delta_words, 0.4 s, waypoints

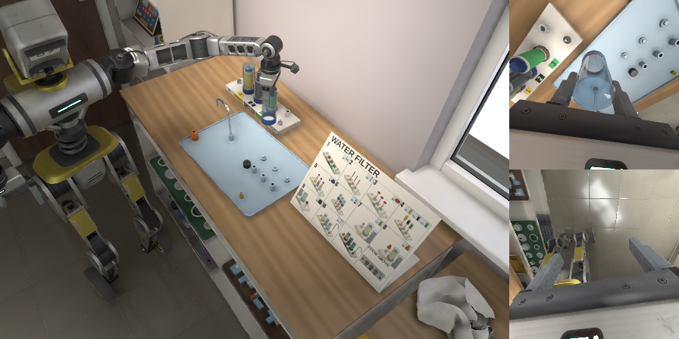R -608 813 582, 0 100 0, -67 0 -74, 110. L 56 888 1157, 0 100 -1, -32 -1 -95, 55. Base. Camera 1111, 0 74 67, 100 0 0

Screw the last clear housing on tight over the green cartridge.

R right 0 L right 46 up 46 away 37 tipaway 1 cw 16 close 10 B500500500
